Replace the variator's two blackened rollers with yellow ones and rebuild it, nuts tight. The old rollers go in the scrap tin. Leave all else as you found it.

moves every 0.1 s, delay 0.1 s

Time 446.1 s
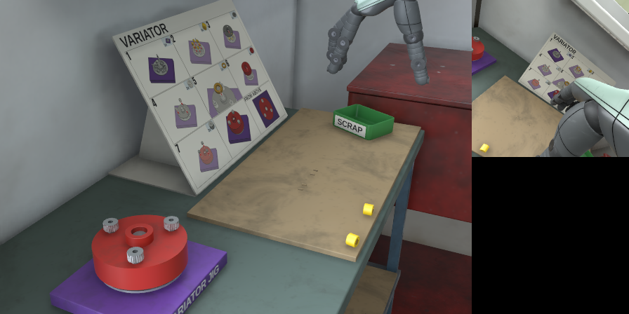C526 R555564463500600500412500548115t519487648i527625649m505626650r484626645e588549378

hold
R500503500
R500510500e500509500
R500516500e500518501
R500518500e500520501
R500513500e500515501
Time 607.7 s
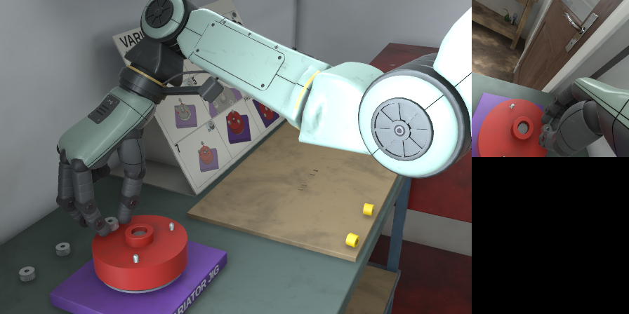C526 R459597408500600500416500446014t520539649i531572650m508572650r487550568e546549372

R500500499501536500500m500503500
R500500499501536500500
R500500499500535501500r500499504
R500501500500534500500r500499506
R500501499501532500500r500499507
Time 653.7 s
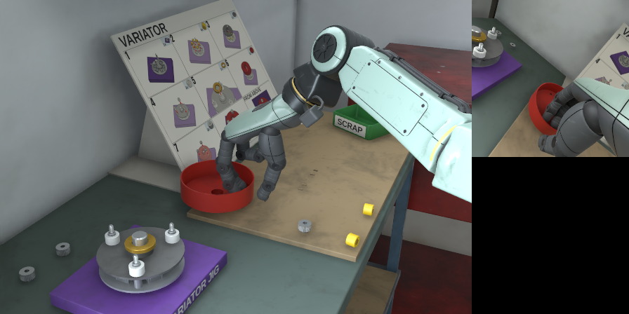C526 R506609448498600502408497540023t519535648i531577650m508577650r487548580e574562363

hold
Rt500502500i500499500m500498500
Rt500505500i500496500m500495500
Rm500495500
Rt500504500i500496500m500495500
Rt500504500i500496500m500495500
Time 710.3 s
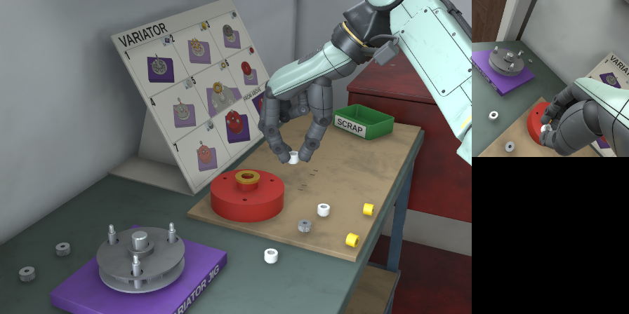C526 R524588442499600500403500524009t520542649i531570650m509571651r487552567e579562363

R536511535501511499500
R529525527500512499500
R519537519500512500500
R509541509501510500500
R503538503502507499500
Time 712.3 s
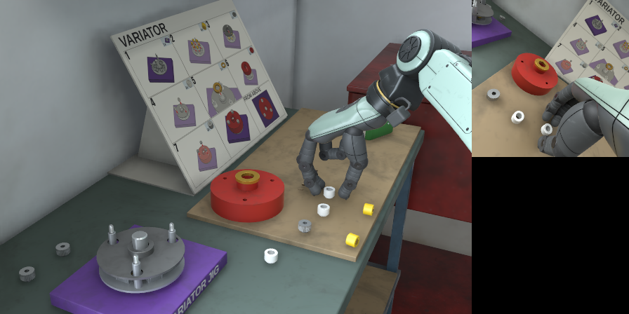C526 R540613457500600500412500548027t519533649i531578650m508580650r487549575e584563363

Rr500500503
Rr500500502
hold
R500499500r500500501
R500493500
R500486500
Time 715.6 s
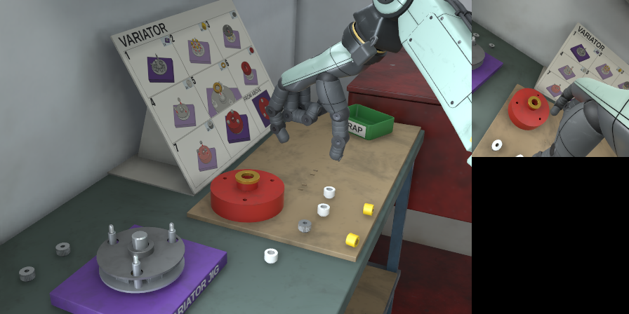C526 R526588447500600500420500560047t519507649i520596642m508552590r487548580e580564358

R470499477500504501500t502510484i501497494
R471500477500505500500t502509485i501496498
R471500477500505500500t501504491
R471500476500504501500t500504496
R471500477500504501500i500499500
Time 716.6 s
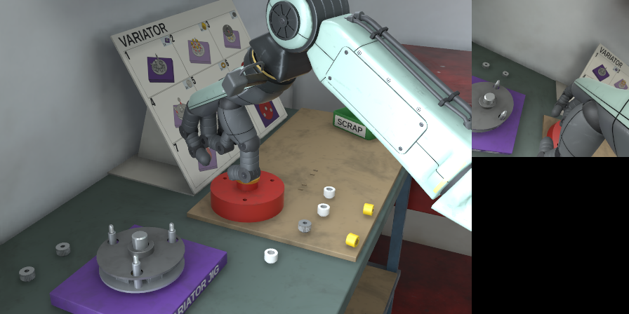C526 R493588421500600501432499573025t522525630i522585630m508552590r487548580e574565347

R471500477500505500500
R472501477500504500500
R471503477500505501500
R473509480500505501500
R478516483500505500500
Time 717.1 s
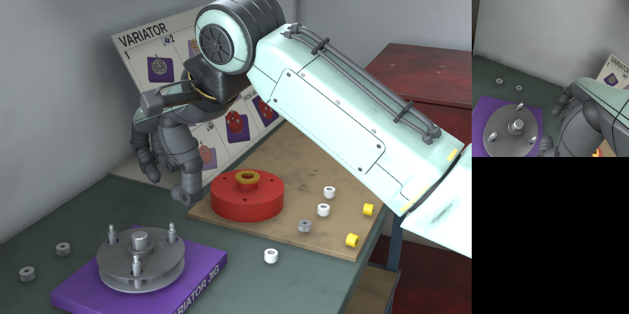C526 R477589408499600501439499580023t523527629i522586630m508552590r487548580e568564345

R485518488500505500500
R492517494500503501500
R498511498500502501500
R501504499
hold
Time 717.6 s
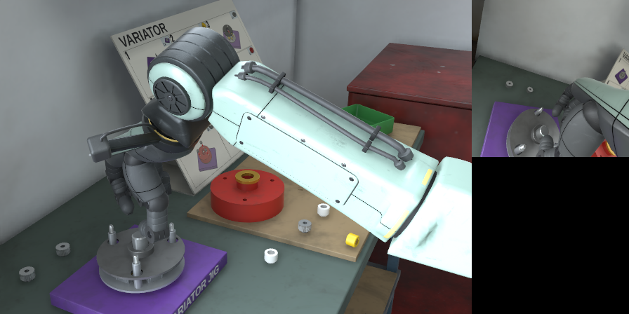C526 R470597403499600501446498584023t523527629i522586630m508552590r487548580e565564344

hold
R500504500
R501508501
R501511501
R500514500
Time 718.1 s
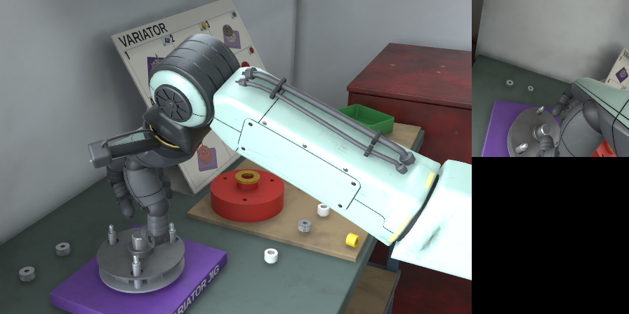C526 R470599403499600502446498584023t523527629i522586630m508552590r487548580e566564344

R500516500
R500515500
R500513500
R501510500
hold
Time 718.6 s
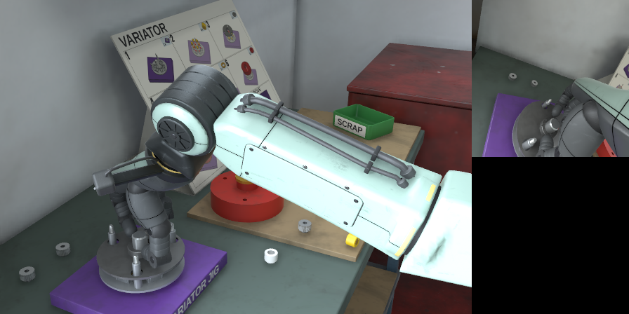C526 R470607403499600501446498584023t523527629i522586630m508552590r487548580e567564343

R500502499
Rt500501500i500498500
Rt499504500i500495500
hold
Rt500504500i500501500
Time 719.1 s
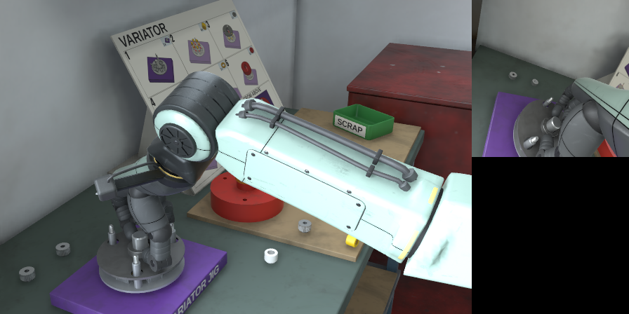C526 R470608403499600502446498584020t522529629i523584630m508552590r487548580e567564343

Rt500498500i500501500
Rt501504498i501494498m500500498r500500498
Rt501511496i502486495m500500496r500500496
Rt502517494i503483493
Rm500500496r500500496
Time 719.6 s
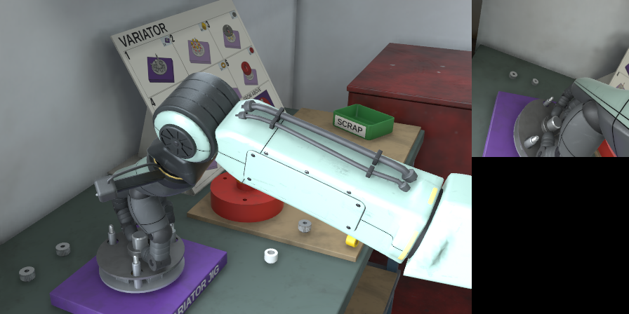C526 R470608403499600501446498584015t522532627i523580629m508553587r487548577e567564343

Rt502517495i503484494m500500496r500500497
Rr500500497
Rm501500496r500501497
Rm501500496r500501497
hold
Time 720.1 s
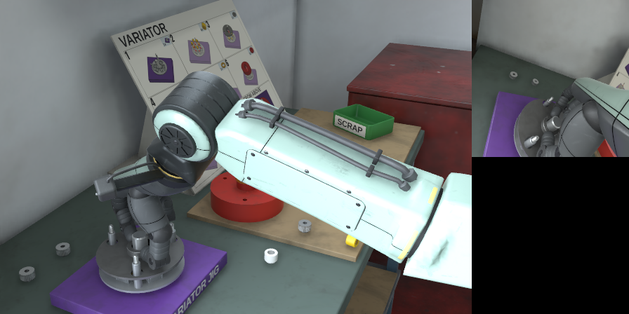C526 R470608403499600501446498584014t522533628i524580630m508553581r487549572e567564343

Rt502516493m500500497r500501497
hold
Rm500501497r500501498
R500501500r500501498
R500500500
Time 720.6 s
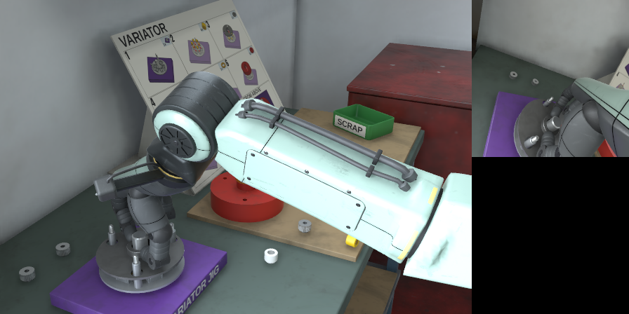C526 R470608403499600501446498584014t523533628i524580630m508553576r487550568e567564343

R500499500
R500495500t501514494i502485493r500501500
R500490500t501510496i501489495m500501499r500501499
R499487500t501507497i501492497
R500487500t501509496i502491496
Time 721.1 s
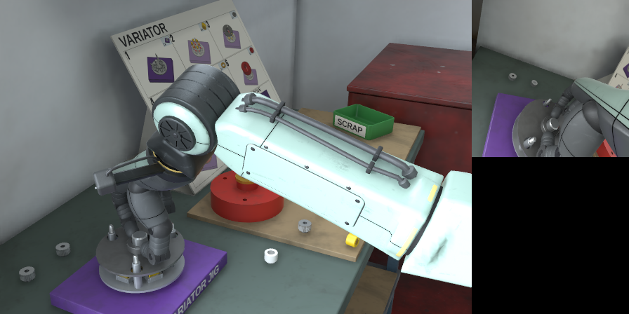C526 R470605403499600501446498584015t523533629i523579630m509554575r487552567e567564343

R500491500t500507497i501492497
Rt500509496i501491496r500500501
R500499500t501511495i502489495m500500501
Rt501513495i502487495
R500498500t501516493i503485493
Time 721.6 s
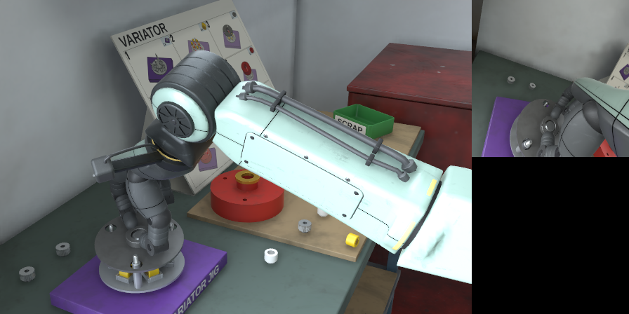C526 R470603403499600501446498584015t523533629i523579630m508555575r487552567e567564343

R500494500i503484493
R500489500t501519492i503482492
R500484500
R499481502
R497479510499499500500
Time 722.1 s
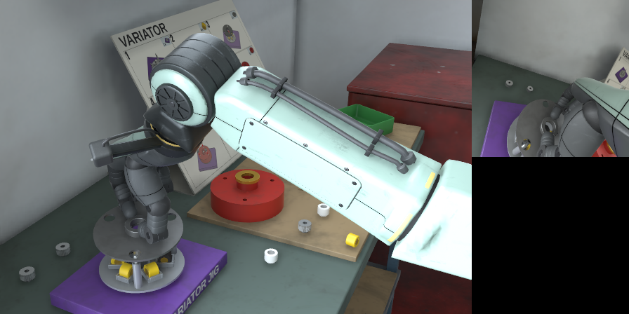C526 R470597403499600502446498584015t523533629i523579631m508555576r487552567e566564344

R493479520499498500500
R490486531499498499500
R487493539499498499500
R485496542499498500500
R485497543499498500500
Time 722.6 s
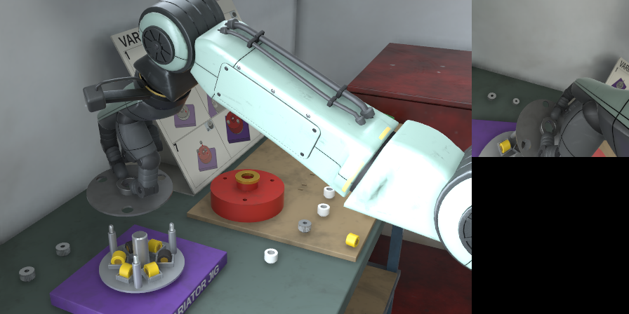C526 R465590418500600499443501582015t523533630i523579631m508555576r487552567e557560352

R486499544499498500500
R486499544
R486502544499499501500
R486508541499498501500
R488519535499497500500
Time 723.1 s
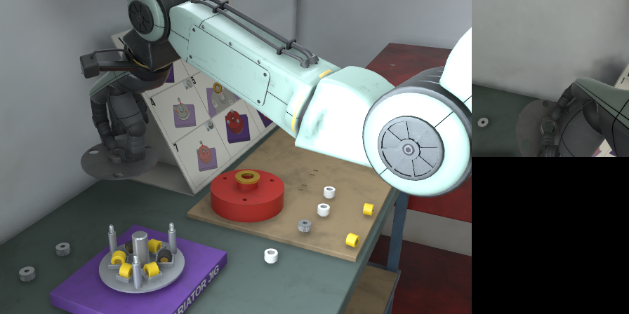C526 R457591442501600496440504580015t523533630i523579631m508555576r487552567e545550368

R491530526
R495537515500498501500
R498539505500498501500
R500536500500499501500
R500531499500499501500
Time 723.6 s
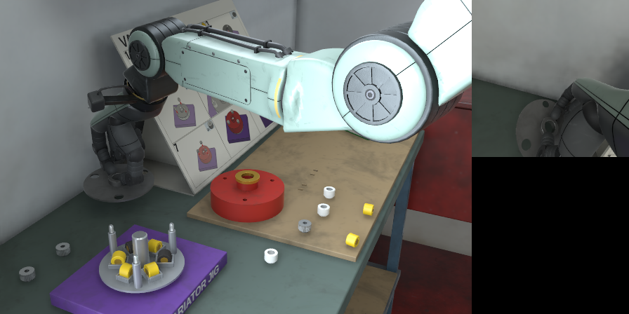C526 R453609452502600493437506577015t523533630i523579631m508555576r487552567e539542378

R500522499
R500515498
R501510498
R500507499t501515494i503486494
R500504499t500505498i501495498
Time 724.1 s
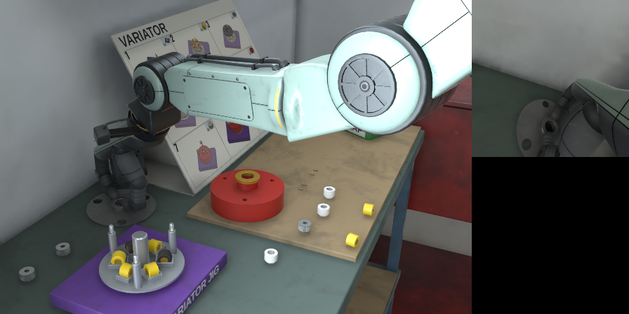C526 R453619452501600493436506577015t523533629i523579631m508555576r487552567e538540379

Rt500499501i500500499
hold
Rt501498501i500501500
Rt500498500i500501500
Rt500496500i499503500
Rt500494500i499507500m500499504r500498503
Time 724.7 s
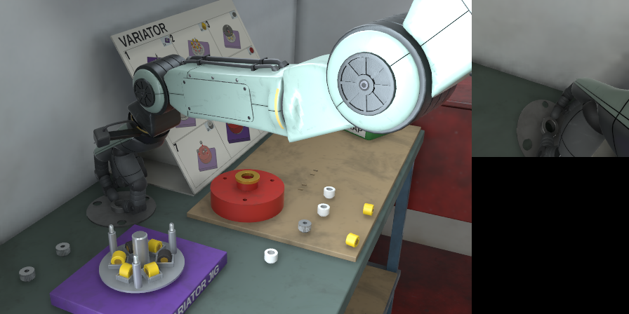C526 R453620452501600494436505577017t523531630i523581631m508555576r487552567e537540379

Rt500496499i499507499m500499507r500497507
R500500500m500500507r500497509
Ri500503499m499500507r500498507
Ri500499500m499499506r500500505
Rm500499505r500500503
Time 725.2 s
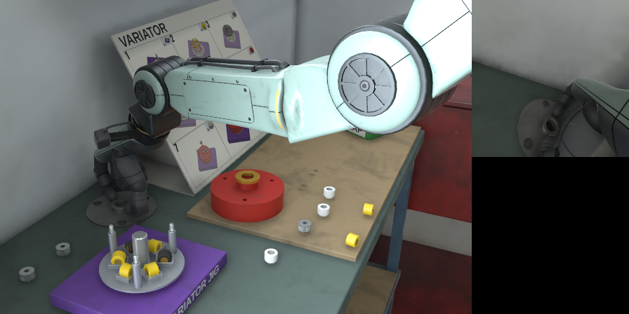C526 R453620452501600494436505577026t523526629i522588630m508554584r487548576e537540379

Ri500498501m500499504
Rr500500501
R500499500i500499500r500500501
R500494500
R500487501
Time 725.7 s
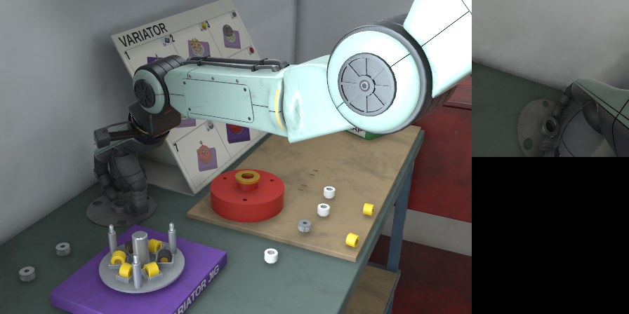C526 R453620452501600494436506577024t523526629i522586630m508552590r487548579e537540379

R500478501
R500472501
R499469502
R500469502
R500474501
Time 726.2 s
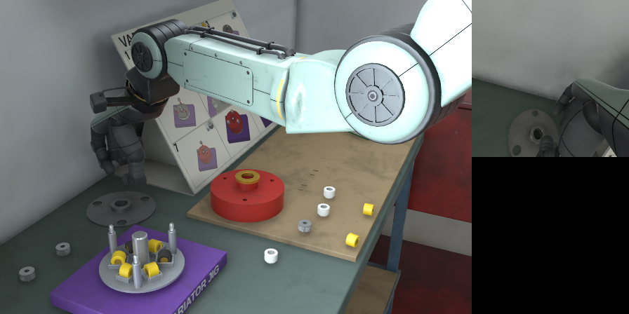C526 R453606452501600494436505577024t523526629i522586630m508552590r487548580e539542378

R500480501
R499489501
hold
R500500500
hold
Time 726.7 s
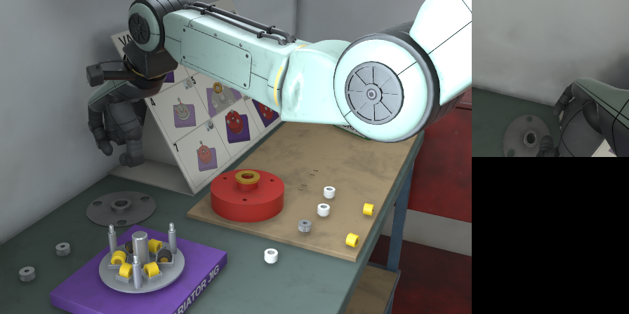C526 R453599453501600494436505577024t523526629i522586630m508552590r487548580e539542378

hold
Rt500498505i499504507
Rt500488515i497516516
Rt500474519i497530518
Rt500467514i499532510
Rt499474505
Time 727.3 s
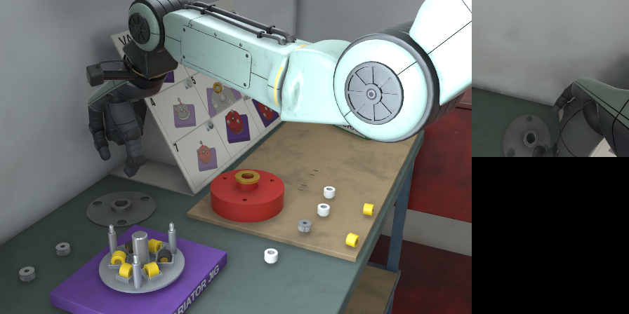C526 R453599453501600494436505577054t523508646i519611649m508552590r487548580e539542378

Rt497487500i501509499
Rt497495499
Rt498498499
hold
Rt500504501i500498501
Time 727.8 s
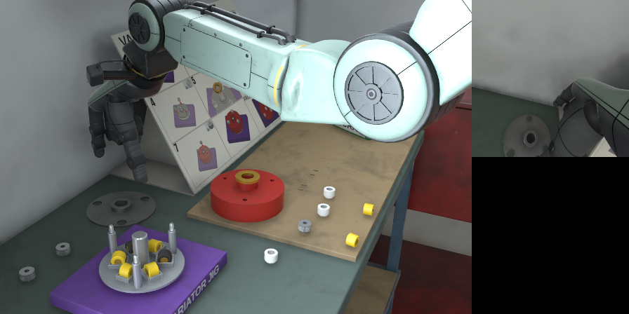C526 R453599453501600494436505577082t520488648i520625648m508552590r487548580e539542378

Rt500508501i500495501
Rt500509501i500492501
Ri500492501
Rt500504500i500493500
Ri500496501
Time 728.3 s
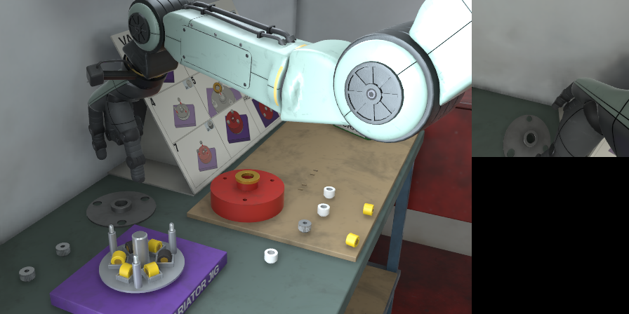C526 R453599453501600494436505577068t520497649i520616650m508552590r487548580e539542378

Rt500514501i500486501m500500497r500500498
Rt500501500i500498500m501500500r500500501
Rt500510501i500490501m500500498r500500499
Rt500495499i500506499m500500502r500500501
R500498499t500499499i500501499
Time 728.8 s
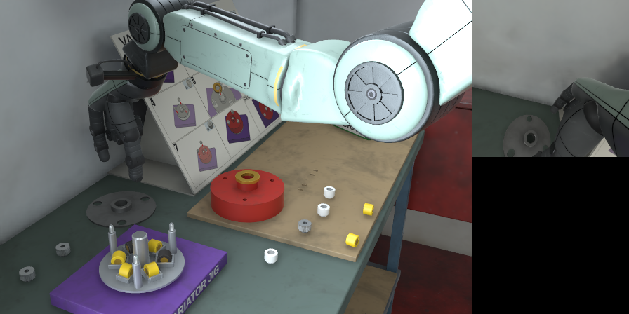C526 R453599453501600494436505577054t520506650i520605651m508552588r487548579e539542378

R501491496501503499500t500500499i500500499
R503484493502506499500t500506500i500493500
R506484487502508499500t500509500i500490500
R508488481502508499500t500511500i500489500
R509493478502508498500t500511500i500489500
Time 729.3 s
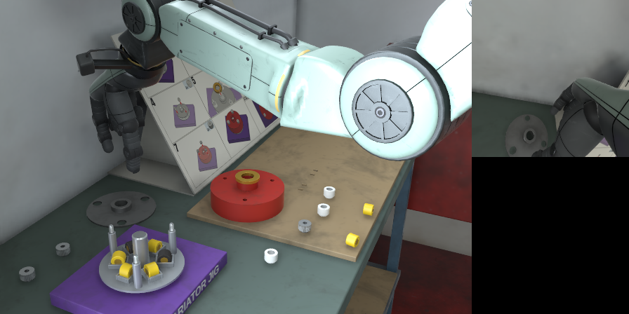C526 R455593448501600496444504582047t520510649i520600650m508552590r487548580e540544375

R509496477502508498500t500511500i500489500
R509498476501507498500t500510500i500489500
R510500476501506498500t499509500i500489500
R510500476502506499500t500509500i501489500
R510500476501507499500t500509500i501489500
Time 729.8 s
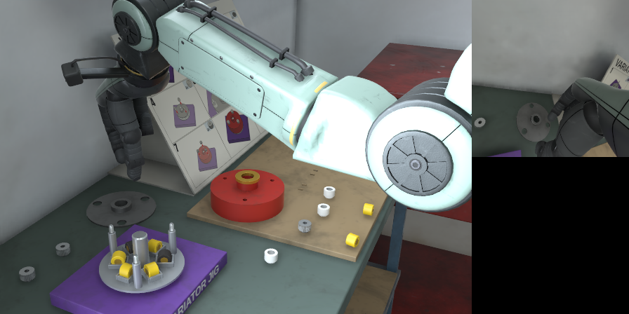C526 R460591436503600500456502590023t519526649i520583650m508552590r487548580e544551364

R510501476501507498500t500510500i500494500
R510501476501507498500t500510500i500495500
R509501476501506498500t500503499i500495499m500500499
R509500476501506498500t501511497i502484496m500500497r500500497
R510500476501507498500t500501500i500499500m499500500r500500501
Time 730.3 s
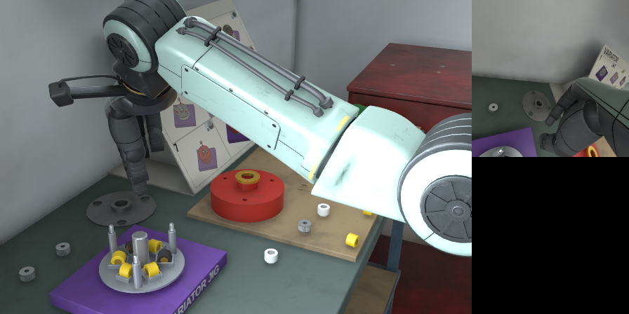C526 R466591422505600502467500595006t520537648i521572650m508552589r487548580e549556355

R510500476501507498500t500503500i500498500m500500501r500500501
R510501476501506498500t501511497i502491497m500500498r500500499
R510501477501507498500t500499501i500504501m500500501r500500501
R510503477501507497500m500500501r500500501
R509505477501507497500t499494502i498509502m500500502r500500501
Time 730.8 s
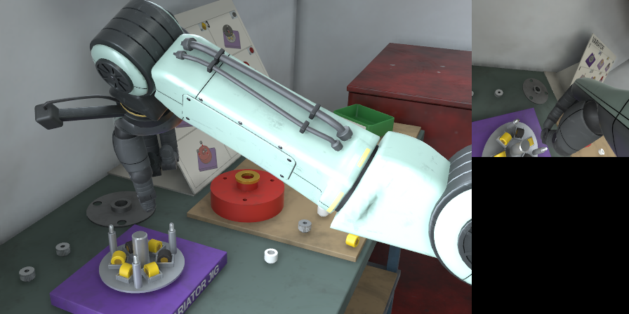C526 R472591409508600504481498598000t520544647i523566649m508552589r487548579e553560348

R507507481500507498500
R505508487500506498500
R502505494
R500502498
hold
